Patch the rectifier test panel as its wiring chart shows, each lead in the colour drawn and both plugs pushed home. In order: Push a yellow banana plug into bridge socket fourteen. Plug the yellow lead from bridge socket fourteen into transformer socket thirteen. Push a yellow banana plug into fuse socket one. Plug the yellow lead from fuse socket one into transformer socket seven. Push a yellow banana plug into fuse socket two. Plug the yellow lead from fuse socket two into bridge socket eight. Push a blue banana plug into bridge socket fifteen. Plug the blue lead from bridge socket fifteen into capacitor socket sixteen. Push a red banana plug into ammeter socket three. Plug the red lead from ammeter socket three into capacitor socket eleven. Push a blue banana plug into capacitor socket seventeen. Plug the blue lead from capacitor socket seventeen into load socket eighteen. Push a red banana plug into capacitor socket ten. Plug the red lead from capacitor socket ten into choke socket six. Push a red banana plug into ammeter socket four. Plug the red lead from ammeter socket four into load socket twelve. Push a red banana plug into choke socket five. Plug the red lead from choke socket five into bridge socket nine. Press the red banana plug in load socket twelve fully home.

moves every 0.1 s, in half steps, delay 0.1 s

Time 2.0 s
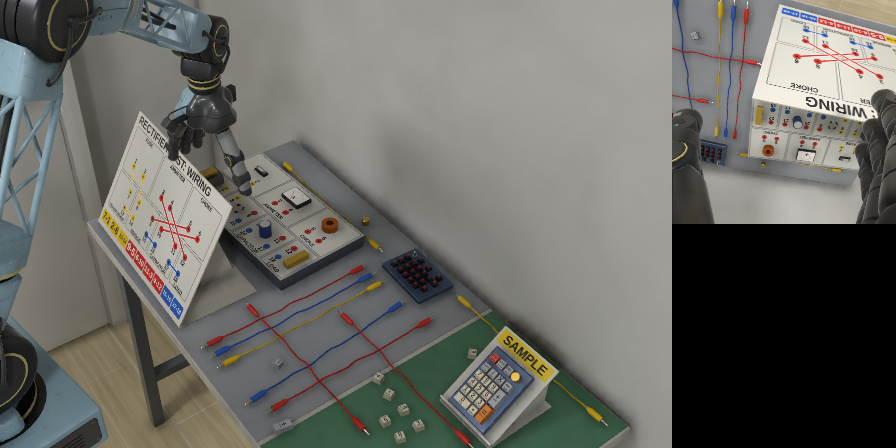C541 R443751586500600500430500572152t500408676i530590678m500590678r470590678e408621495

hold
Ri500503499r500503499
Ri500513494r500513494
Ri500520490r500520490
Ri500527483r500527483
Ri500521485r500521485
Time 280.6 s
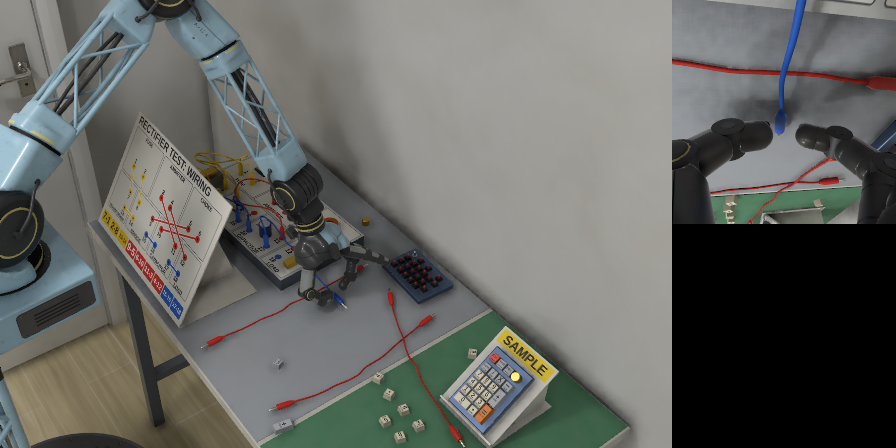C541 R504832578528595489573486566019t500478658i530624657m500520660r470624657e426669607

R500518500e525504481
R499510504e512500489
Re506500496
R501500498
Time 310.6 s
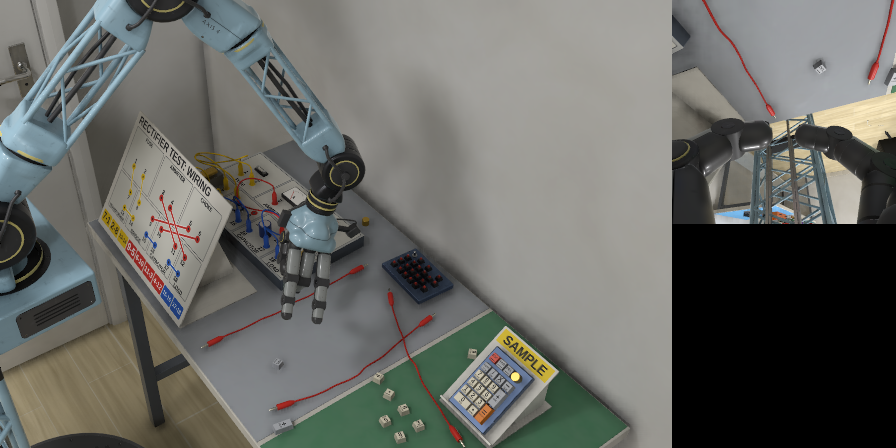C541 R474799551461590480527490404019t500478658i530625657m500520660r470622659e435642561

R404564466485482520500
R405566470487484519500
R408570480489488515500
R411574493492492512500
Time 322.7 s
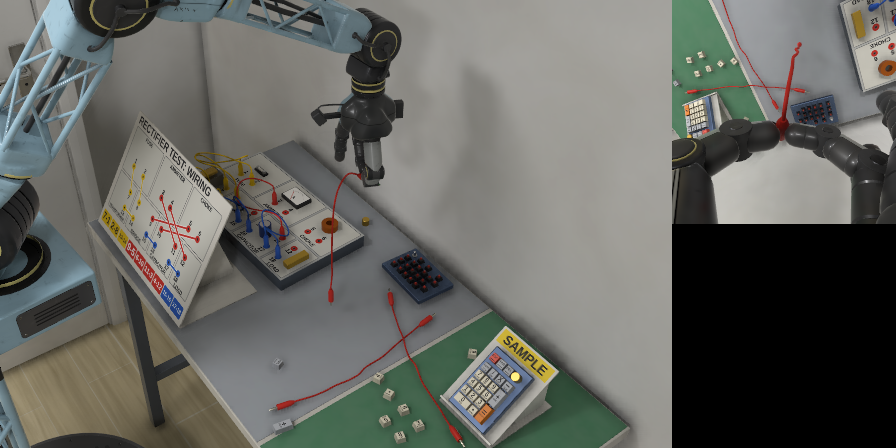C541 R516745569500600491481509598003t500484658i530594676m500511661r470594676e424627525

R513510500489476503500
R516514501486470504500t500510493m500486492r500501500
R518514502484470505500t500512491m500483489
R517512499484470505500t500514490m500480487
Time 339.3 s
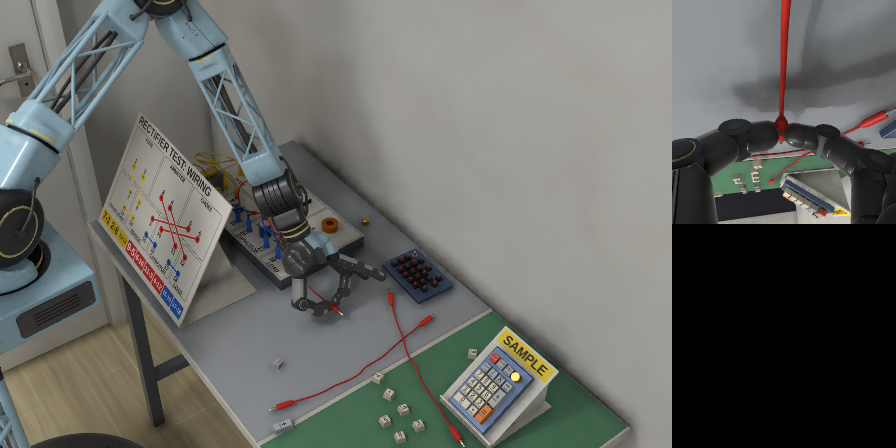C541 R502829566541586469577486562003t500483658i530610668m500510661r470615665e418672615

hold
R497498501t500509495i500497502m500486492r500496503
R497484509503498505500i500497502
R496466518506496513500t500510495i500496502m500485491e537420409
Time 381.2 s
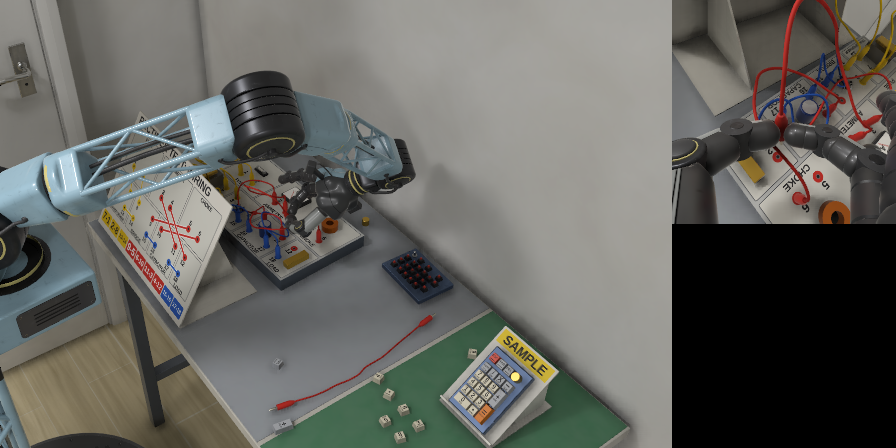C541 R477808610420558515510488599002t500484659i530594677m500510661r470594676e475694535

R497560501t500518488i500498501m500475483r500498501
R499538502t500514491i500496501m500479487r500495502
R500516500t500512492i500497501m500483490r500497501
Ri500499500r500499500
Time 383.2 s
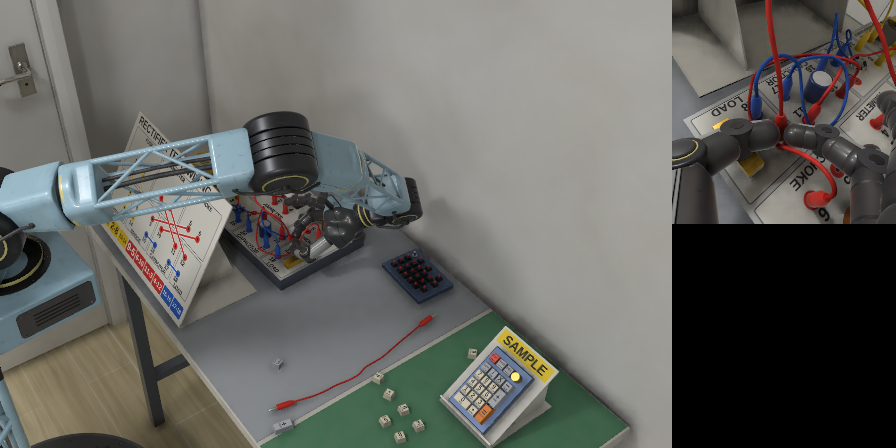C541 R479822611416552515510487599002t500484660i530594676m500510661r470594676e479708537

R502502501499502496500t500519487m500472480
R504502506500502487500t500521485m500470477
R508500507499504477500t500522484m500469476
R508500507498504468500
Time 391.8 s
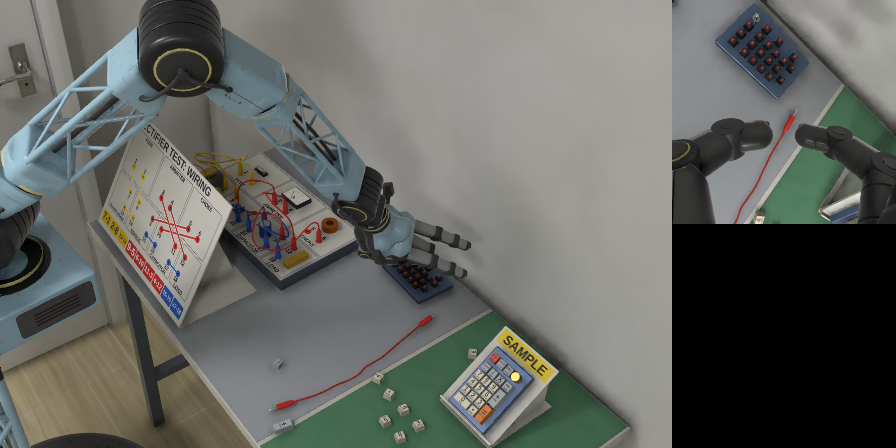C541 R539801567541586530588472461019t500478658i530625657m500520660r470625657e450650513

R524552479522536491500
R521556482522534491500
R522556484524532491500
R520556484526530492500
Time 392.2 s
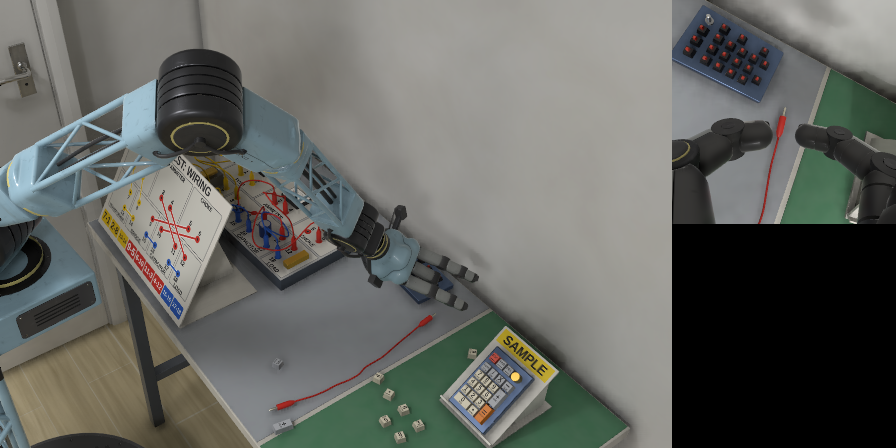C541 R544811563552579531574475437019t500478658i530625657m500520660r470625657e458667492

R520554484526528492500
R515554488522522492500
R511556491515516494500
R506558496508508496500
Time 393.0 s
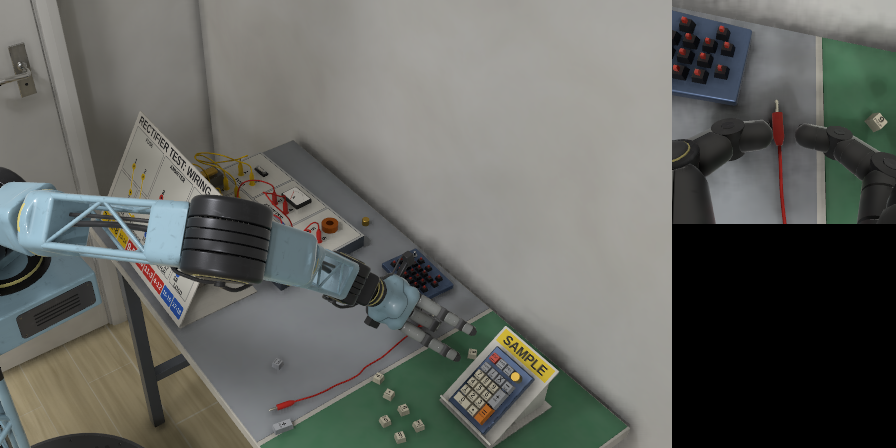C541 R549831560563571532559484420019t500478658i530625657m500520660r470625657e464698471

hold
hold
R505510504500488500500
R508518507500478500500
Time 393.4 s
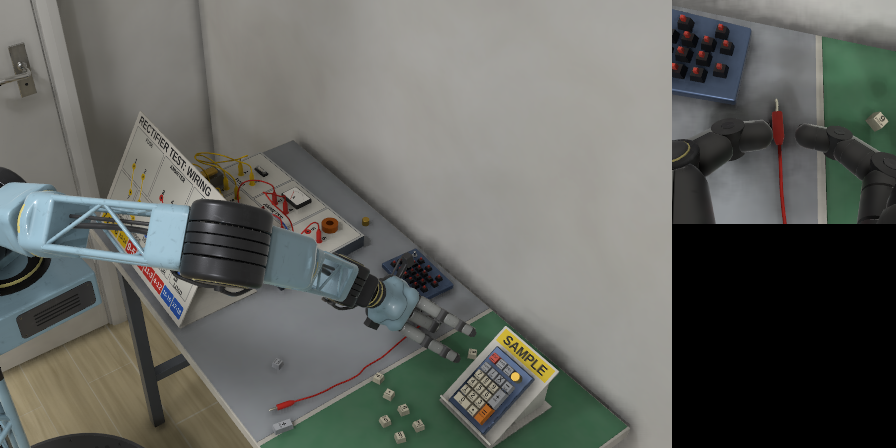C541 R549831560563571532559484421019t500478658i530625657m500520660r470625657e464698470

R507524504500480500500
R503522503
hold
hold
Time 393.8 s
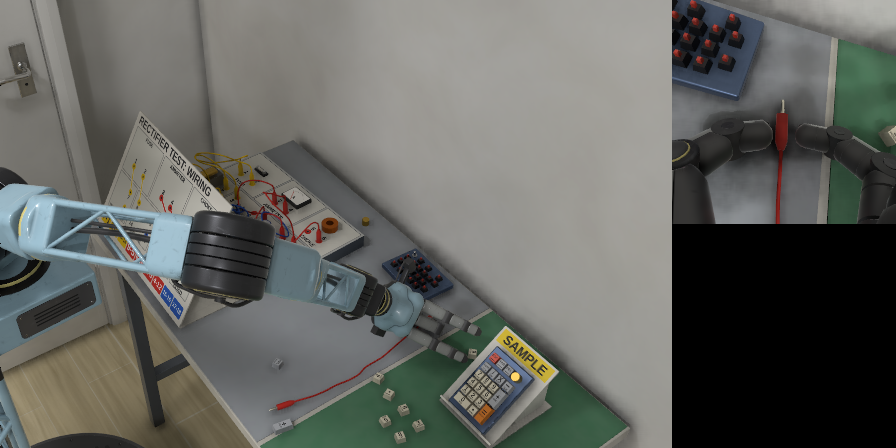C541 R550836561559571539567484428019t500478658i530625657m500520660r470625657e464703469

R501502498
Rt500503500m500497500
R500502500500498500500t500505500m500495500
Rm500495500
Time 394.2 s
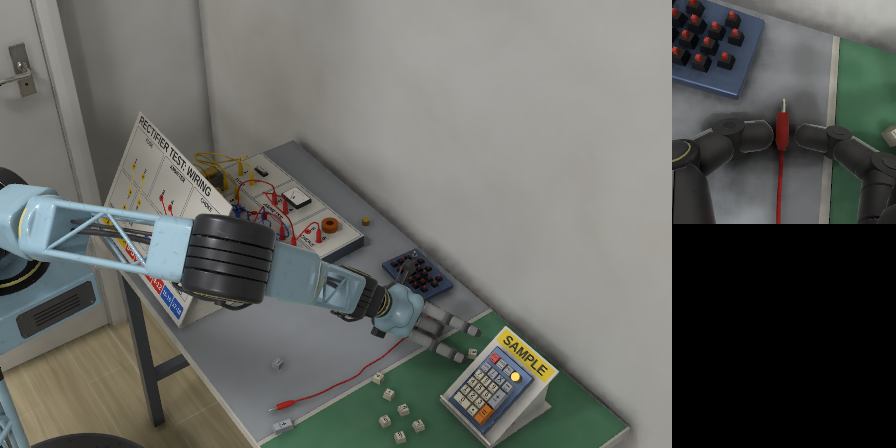C541 R550836561559571539567484428014t500480658i530625657m500518660r470625657e464703469

R500500500500500500500t500504500m500495500
R500500500t500503500m500495500
Rt500503500m500495500
Rt500504500m500495500
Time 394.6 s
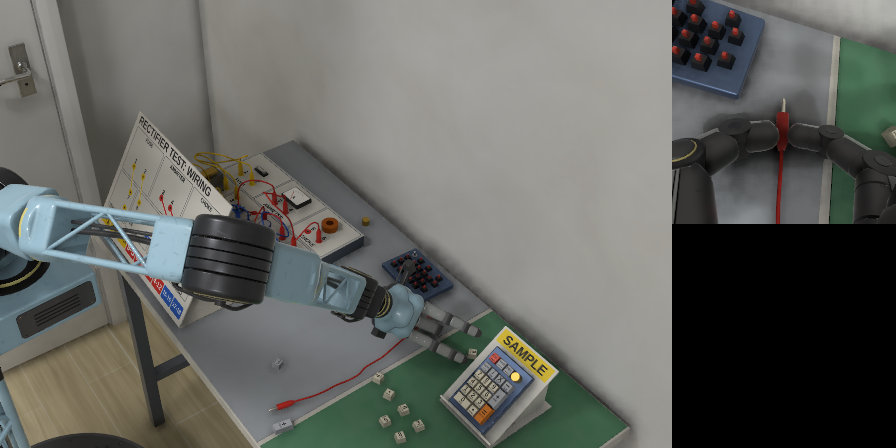C541 R550836561559571539567484428004t500484658i530625657m500512660r470625657e464703469

Rt500501500m500498500
Rt500506496i500497503m500489493r500497503
Rt500512491i500493506m500478484r500495504
Rt500518487i500493506m500471477r500493506
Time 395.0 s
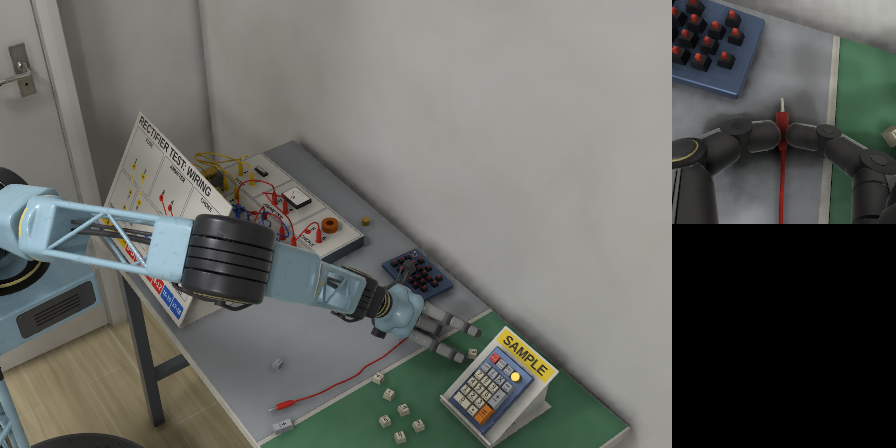C541 R550836561559571539567484428003t500485658i530622659m500511660r470622659e464703469

Rt500517488i500492506m500473479r500492506
Rt500515490i500492506m500476484r500492506
R500498500t500512492i500492506m500481488r500492506
Rt500509494i500492505m500484491r500492505
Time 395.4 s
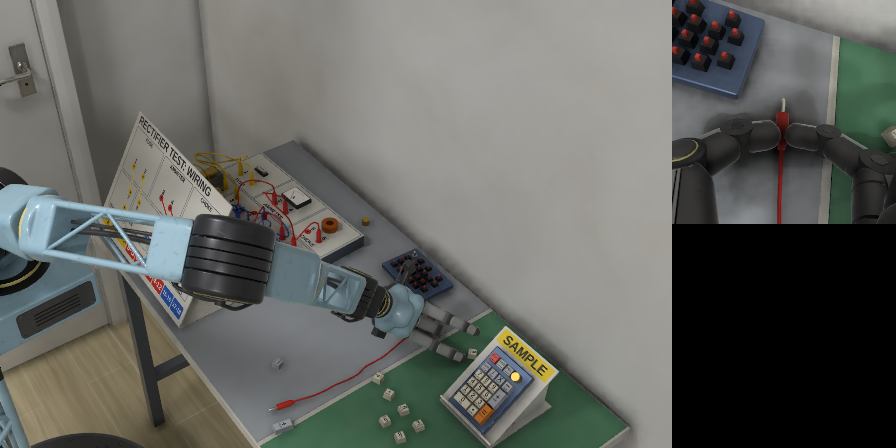C541 R550836561559571539567484428003t500485658i530612667m500511660r470614665e464703469

R500496500t500511493i500492505m500482489r500492505
R500494500t500513491i500492505m500479486r500492505
R499488502t500515490i500492505m500476484r500492505
R499478502t500517488i500492504m500474481r500492505
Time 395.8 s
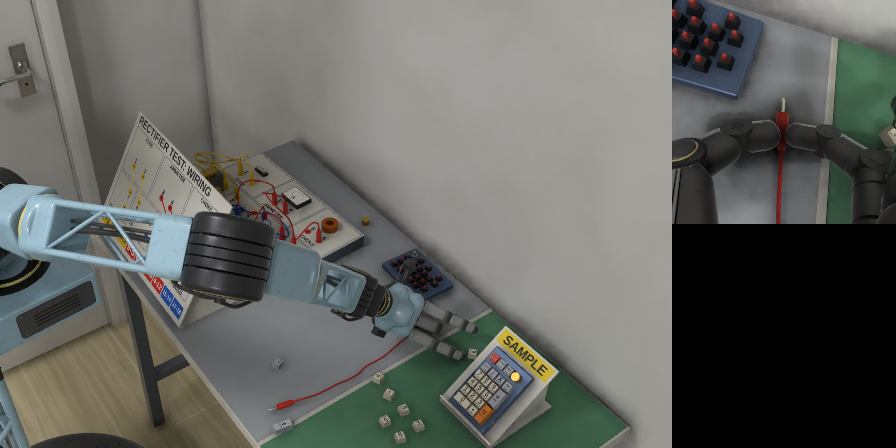C541 R550834561559571539567484428003t500484659i530603673m500511660r470607670e464701469

R500464500t500517489i500495502m500474482r500492505
R500466500t500513491i500495502m500479486r500491504
R498480499t500510493i500494503m500484490r500491504
Rm500485491
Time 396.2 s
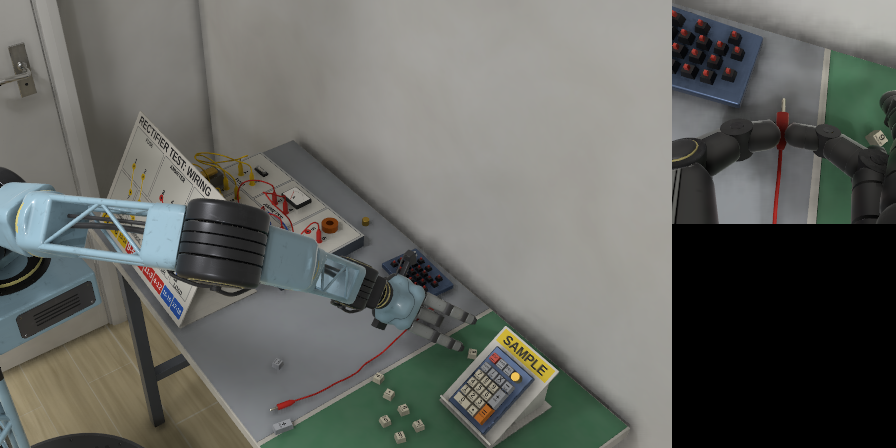C541 R550829561559571539567484428003t500484659i530595676m500511660r470595676e463696470

R500500500i500497501
hold
R500496500i500502499r500501500
R498472499496498505500e495456521
R494446498492498510500
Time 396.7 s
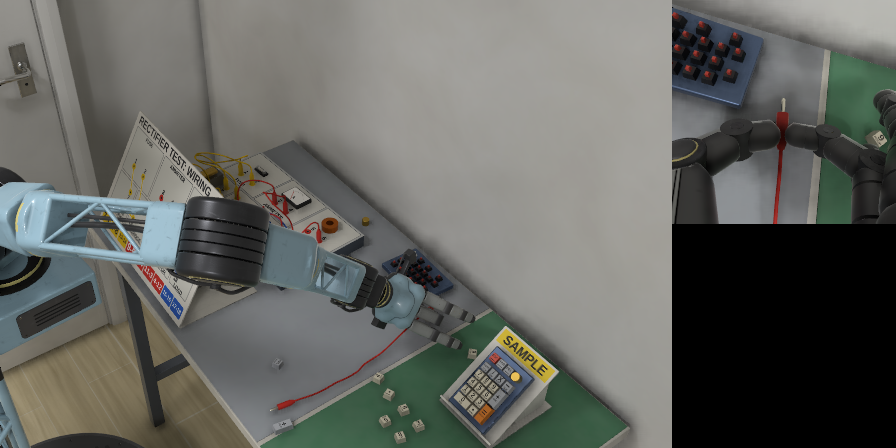C541 R550828561559571539567484428003t500484659i530593677m500511660r470594677e462694471

R494426500488498511500t500511493m500483490
R486426497486496510500t500513492m500481488
R481428494486494510500t500515490m500478485
R475430492486492510500t500516489m500475483
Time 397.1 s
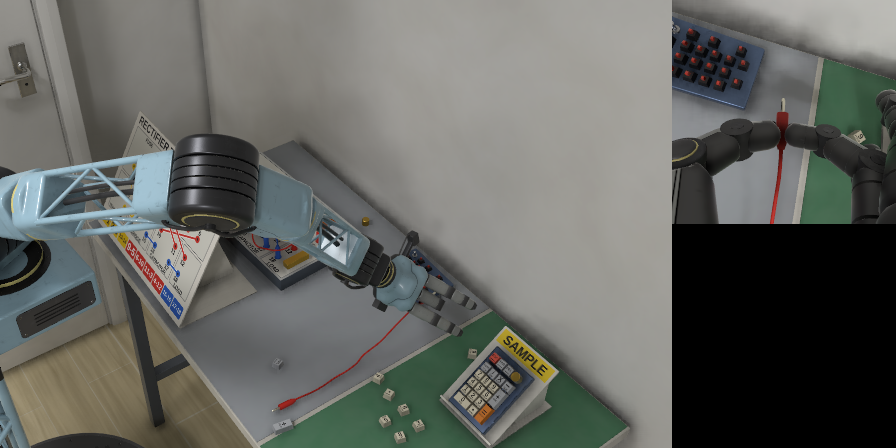C541 R548815560553577535570484430003t500484659i530594677m500511660r470594677e458670486

R470428490484490511500t500518487m500473480
R465426486484490511500t500520486m500470478
R458422482483492513500
R449422475481490513500
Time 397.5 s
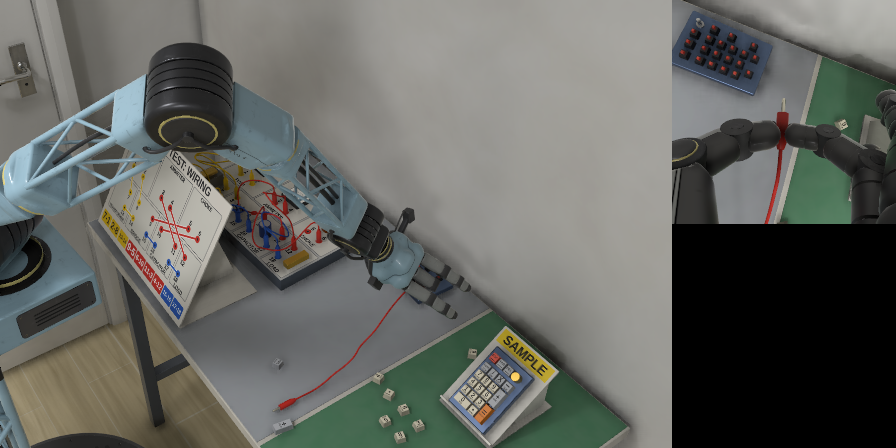C541 R541801557546584530575482436003t500484659i530594677m500511660r470594677e447648505

R446418473480490514500t500520485
R437418468480488516500
R434414465480488516500
R428418463480486516500
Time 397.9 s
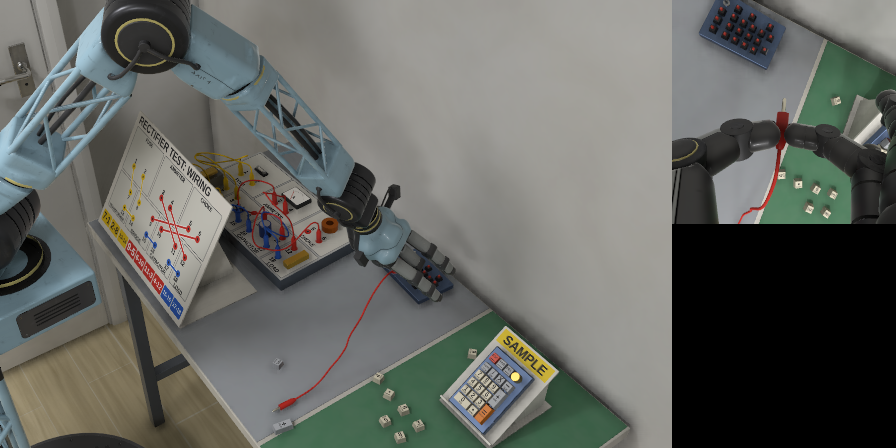C541 R530785551536591523581482444003t500484659i530594677m500510660r470594677e430631524

R428422463479486518500
R430428464479486518500
R434432465478488520500
R437436466480486521500
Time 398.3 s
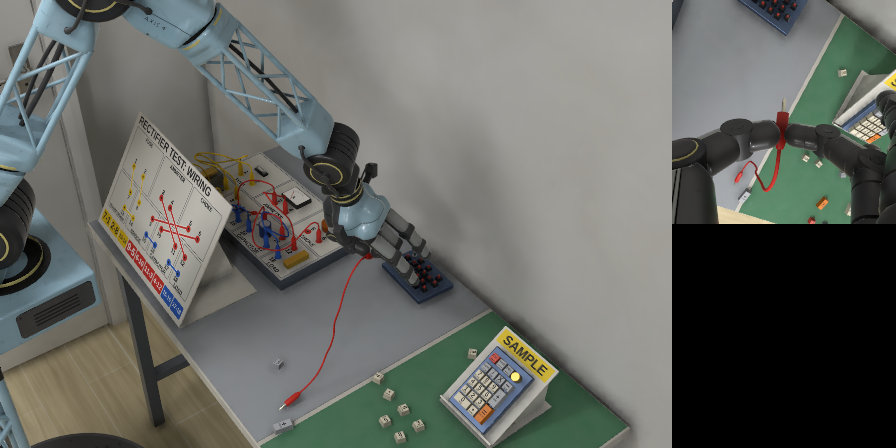C541 R516770544525596514588484454003t500484659i530594677m500510660r470594677e414622532

R443440470481486519500
R451446477481486519500
R457452483482486521500
R470458490482486521500
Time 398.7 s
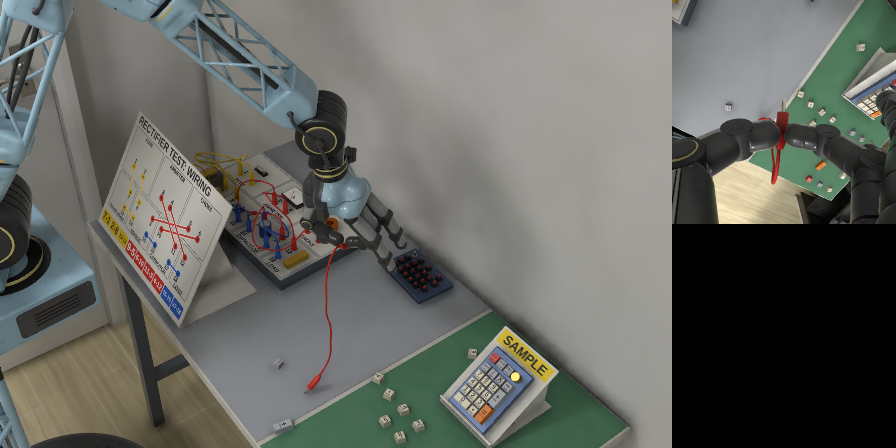C541 R504758539512599504593490464003t500484659i530594677m500510660r470594677e405617535

R479462493483486520500
R491460503489486513500
R496456511494484506500m500471479
R502450518497484503500
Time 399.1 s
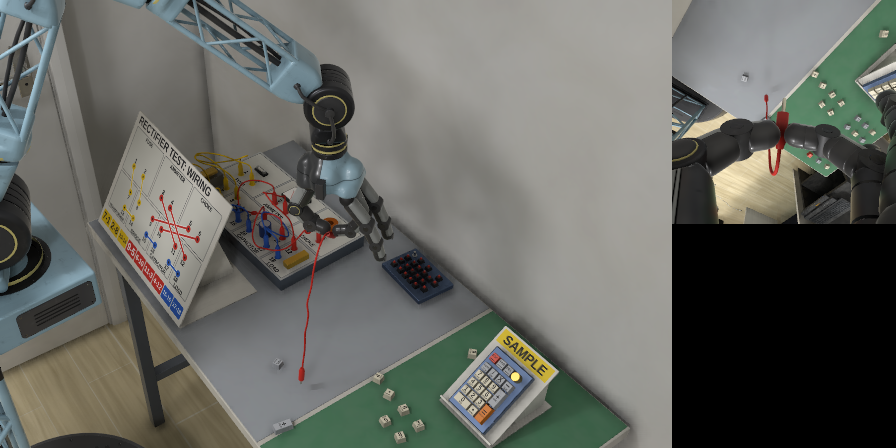C541 R500750538502600496596497474003t500484659i530594677m500510660r470594677e402616536

R505448523497486501500t500517487i500499500m500476484r500498500
R509452530497486501500t500514489i500495502m500480488r500495502
R512462534497486501500t500511492m500486492r500495502
R516472539497486501500i500499500r500499500
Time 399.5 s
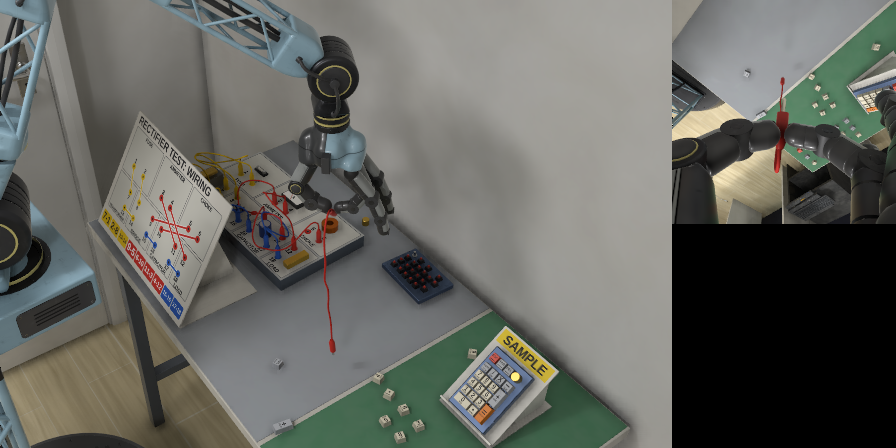C541 R501740543502600495599497484003t500484659i530591678m500511661r470591678e399615536

R520482542497486501500i500502499m500486492r500502499
R522490547497486501500e519508506
R520500547499486502500i500503499r500503499e523510508
R518512540500486500500
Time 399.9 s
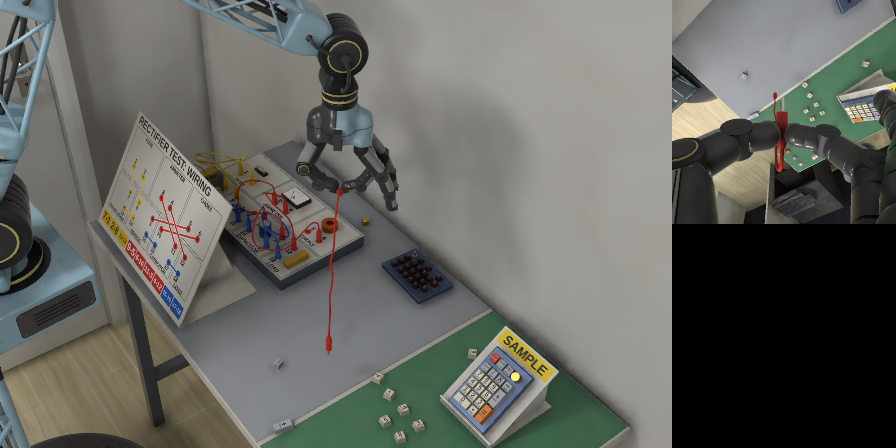C541 R505737552502600493600498494003t500484659i530592677m500511661r470592677e403617538

R516522535500488500500i500502499m500484490r500502499
R513526530498490499500t500510493m500486492
R511530525500492500500
R509530518500494500500
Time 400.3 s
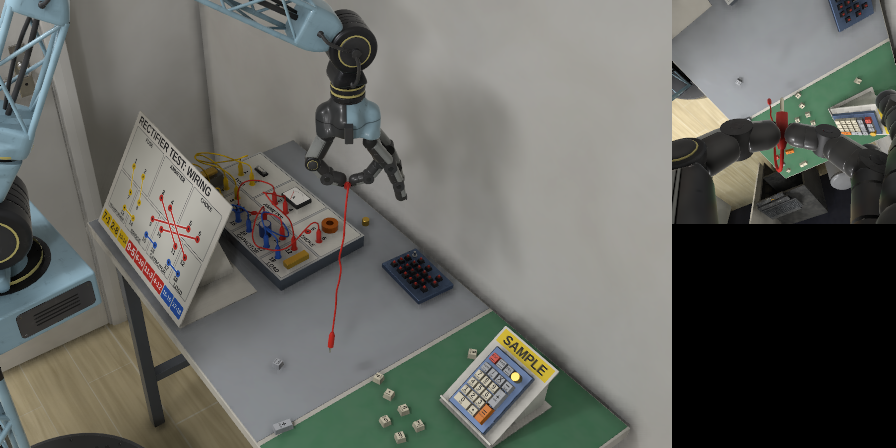C541 R508741558502600492600498502003t500484659i530594676m500511661r470594676e407619541

R504524512
R502514507
hold
hold
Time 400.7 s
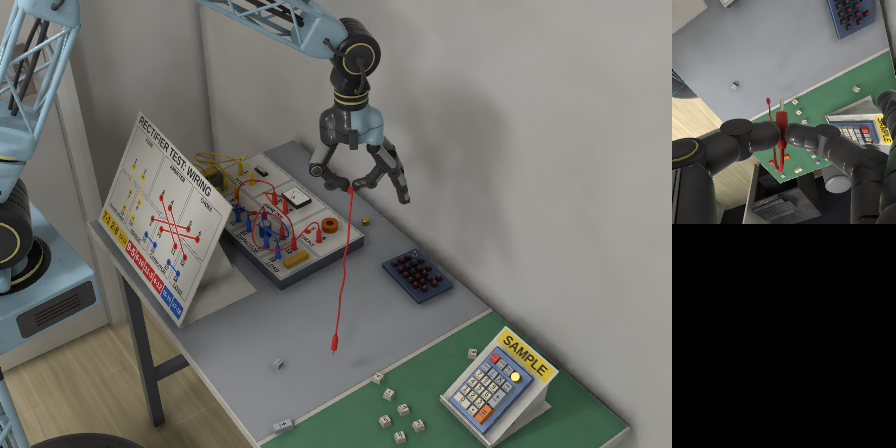C541 R509745561502600492600499504003t500484659i530594676m500511661r470594676e409620542

hold
hold
hold
hold
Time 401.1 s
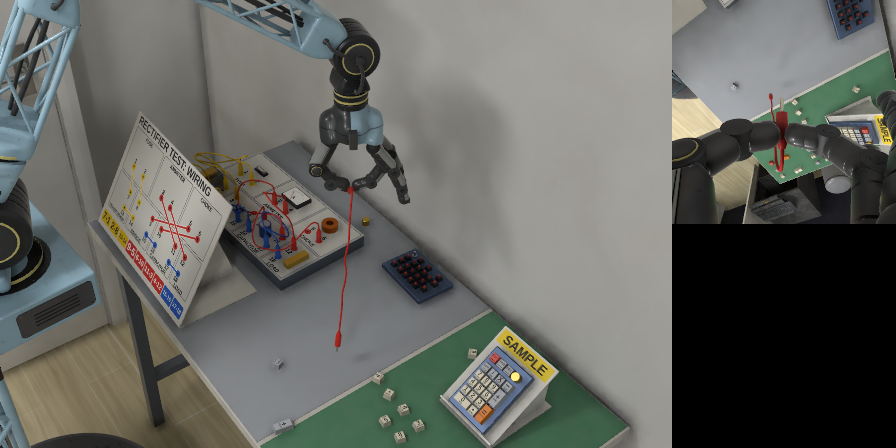C541 R509745561502600493600498504003t500484659i530594676m500511661r470594676e409620542

hold
hold
hold
hold
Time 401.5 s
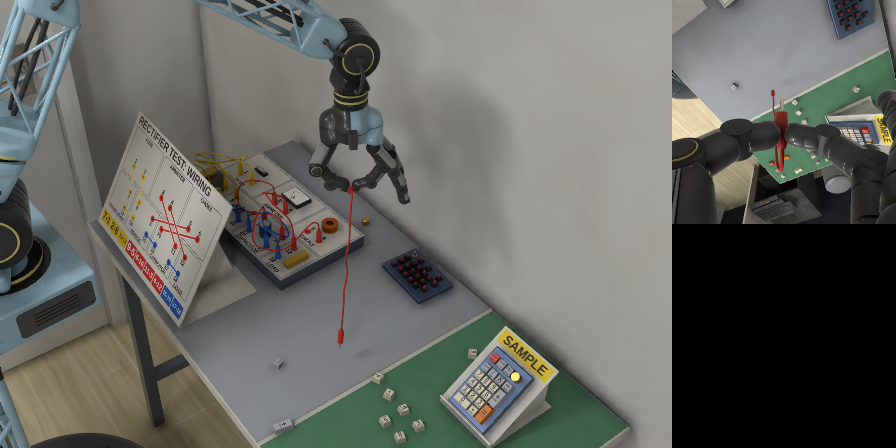C541 R509745561502600493600498504003t500484659i530594676m500511661r470594676e409620542

hold
hold
hold
hold
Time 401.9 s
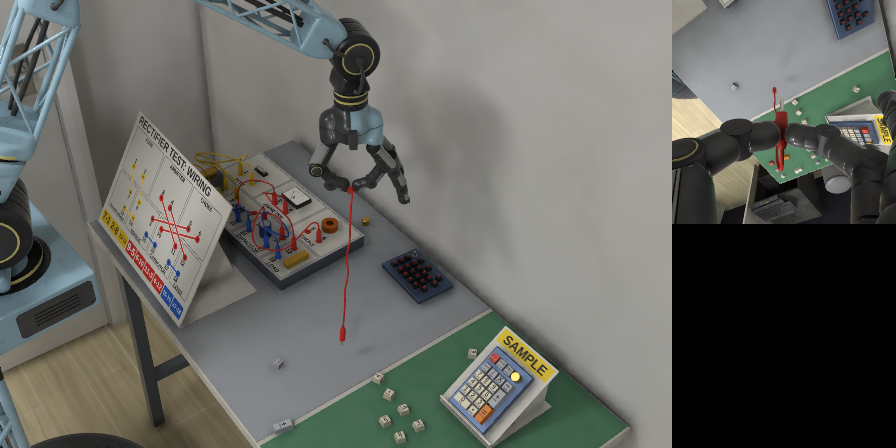C541 R509745561502600493600498504003t500484659i530594676m500511661r470594676e409620542

hold
hold
hold
hold
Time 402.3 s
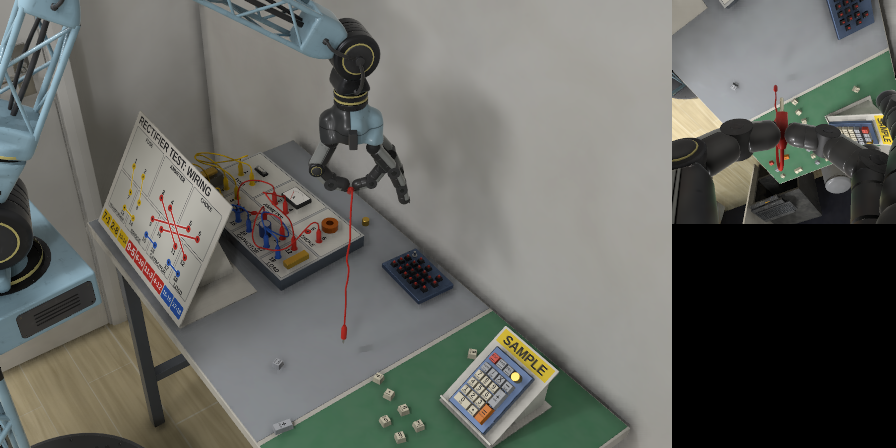C541 R509745561502600493600498504003t500484659i530594676m500511661r470594676e409620542

hold
hold
hold
hold
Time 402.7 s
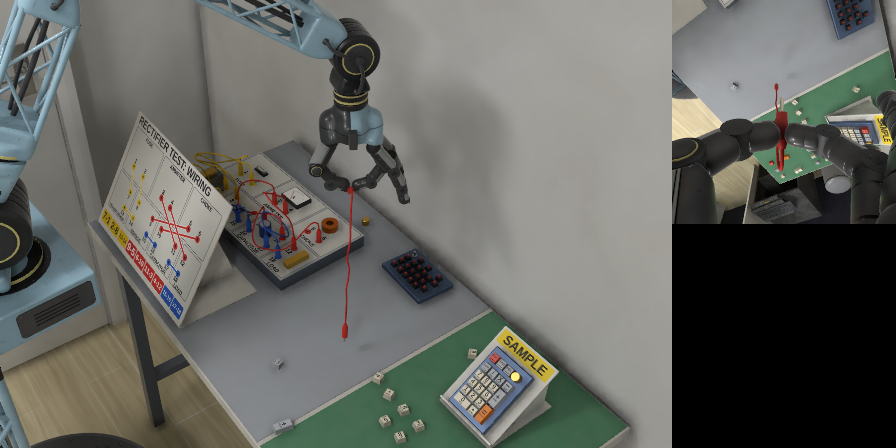C541 R509745561502600493600498504003t500484659i530594676m500511661r470594676e409620542

hold
hold
hold
hold
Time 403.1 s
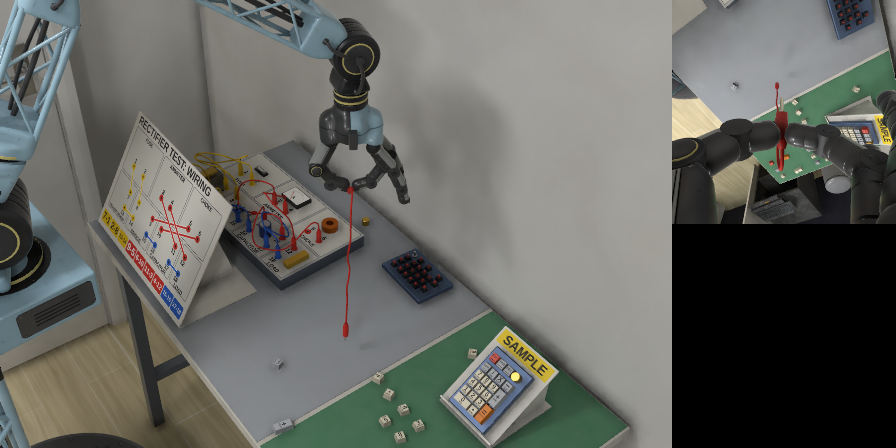C541 R509745561502600493600498504003t500484659i530594676m500511661r470594676e409620542

hold
hold
hold
hold
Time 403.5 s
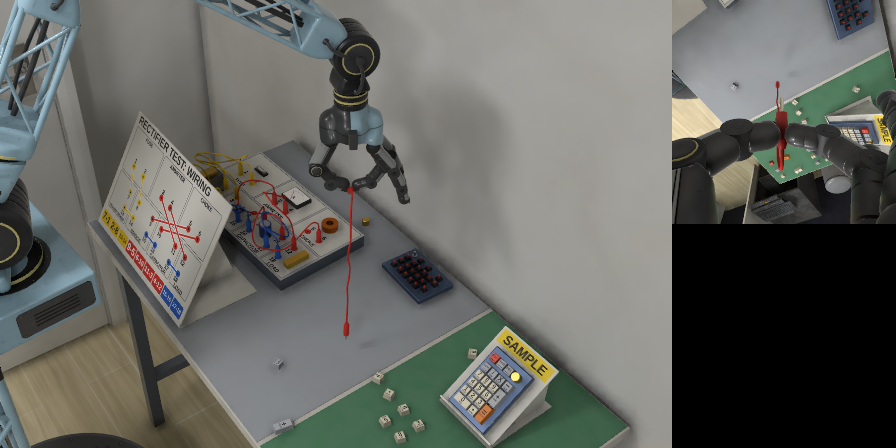C541 R509745561502600493600498504003t500484659i530594676m500511661r470594676e409620542

hold
hold
hold
hold
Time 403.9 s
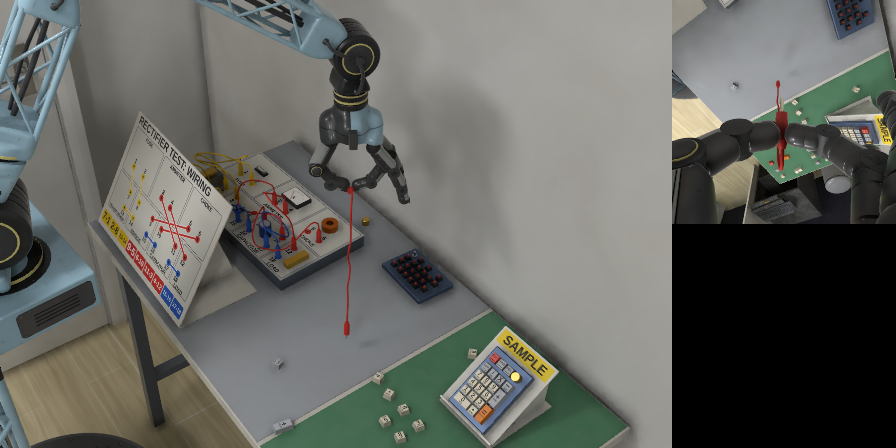C541 R509745561502600493600498504003t500484659i530594676m500511661r470594676e409620542

hold
hold
hold
hold
hold
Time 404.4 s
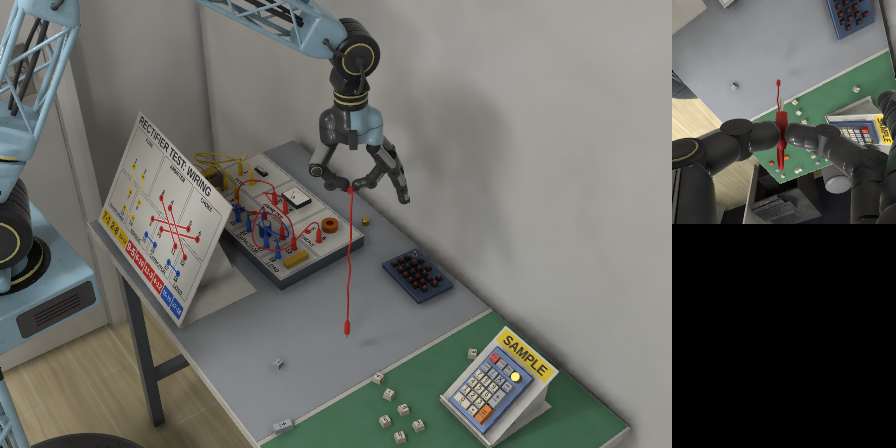C541 R509745561502600493600498504003t500484659i530594676m500511661r470594676e409620542

R503514505492498497500
R506526508486500497500
R508534515482500496500t500511493m500484490
R508532515482500496500
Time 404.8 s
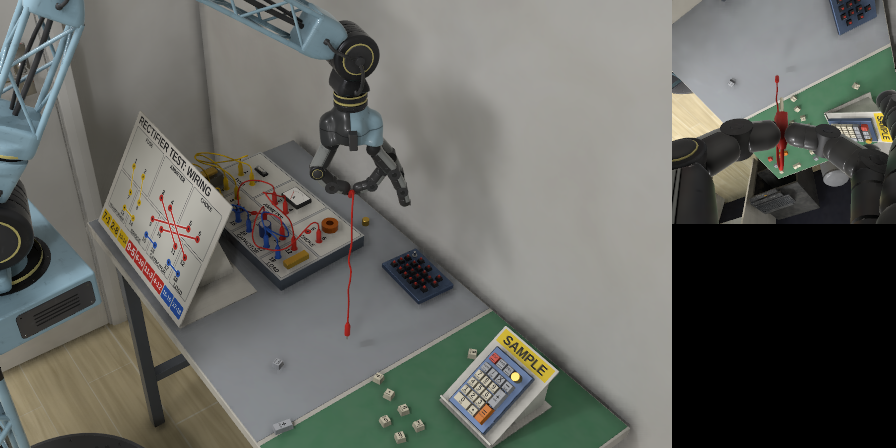C541 R510749562503599485600497504003t500484659i530594676m500511661r470594676e411622546

R501530515482500496500t500512492m500482489
R498528518482500496500i500499500m500483489r500499501
R496528526482500496500m500482489
R494528532482500496500t500514490m500479486r500501500
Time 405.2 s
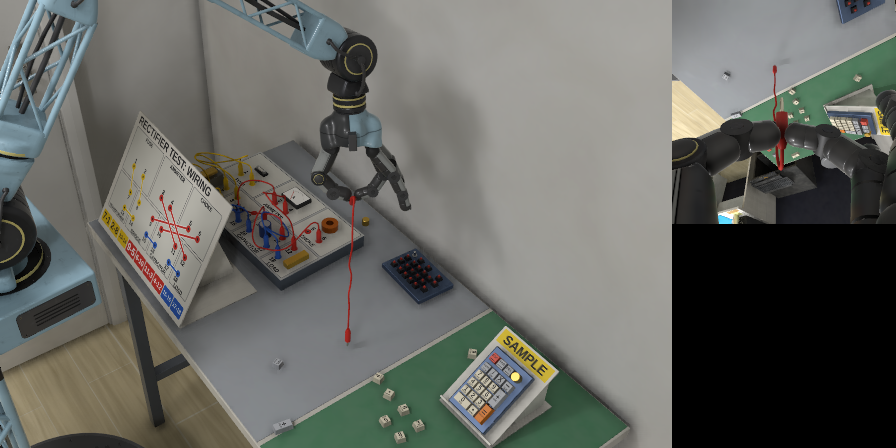C541 R510755565506596474600495504003t500484659i530593676m500511661r470594677e414625554

R488532542482500496500t500512492m500482489r500499500
R486536554482498496500t500514490i500501500m500479486r500500499
R482542568482498496500t500516489m500477484
R478548577483500494500t500517488m500474481
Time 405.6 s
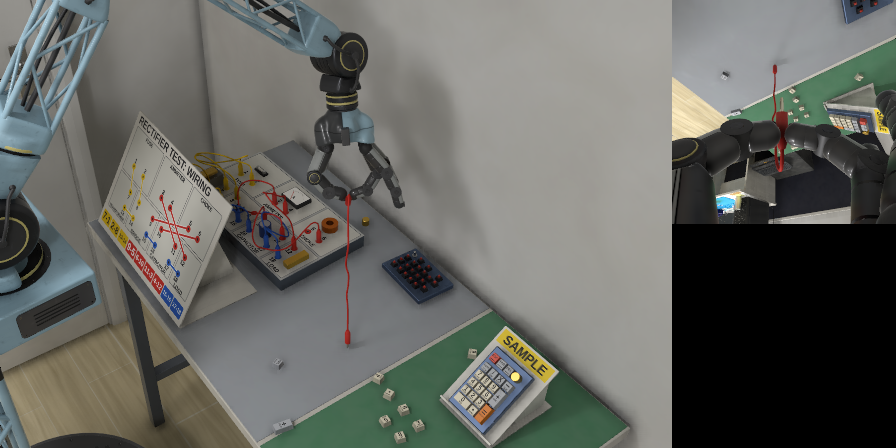C541 R508762575508592462600494505003t500485659i530594676m500511661r470593676e416630565

R473558588482500496500t500519486m500471478r500501500
R469564593482500496500t500520485m500470477
R463570591482500496500
R458572587485500495500
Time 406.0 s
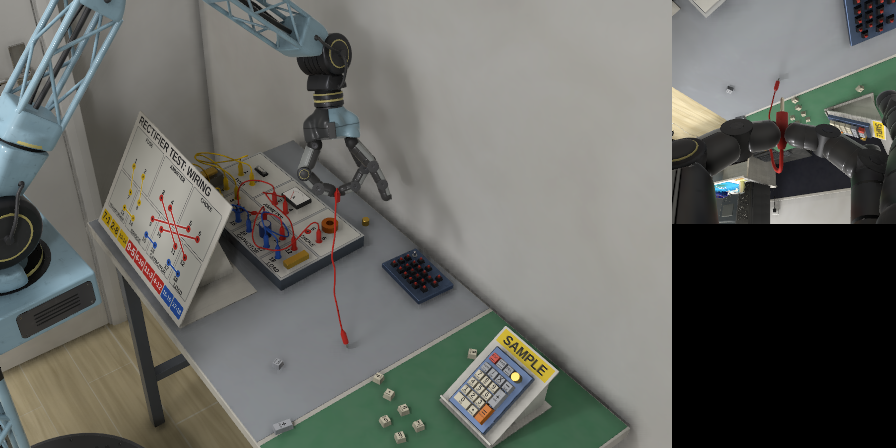C541 R502774593510587451599491506003t500484659i530594676m500511661r470594676e417640583

R454576581484498497500
R454576581484498497500e501568585
R457578585482500496500e500576587
R461576586482500496500
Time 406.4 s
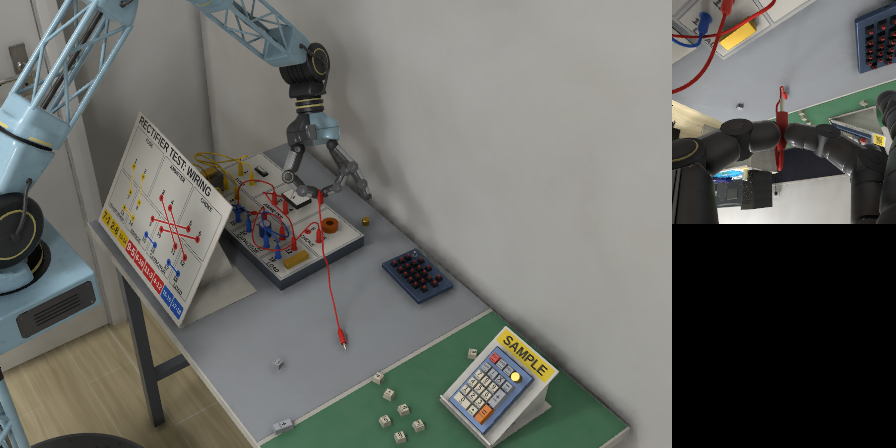C541 R493789609513580442599490507003t500484659i530594676m500511661r470594676e417653600

R464578581482500496500
R469582572482500496500t500519486m500472479
R478582554484500497500t500516489i500499501m500477484r500498501
R486580535487498496500t500514490m500479486
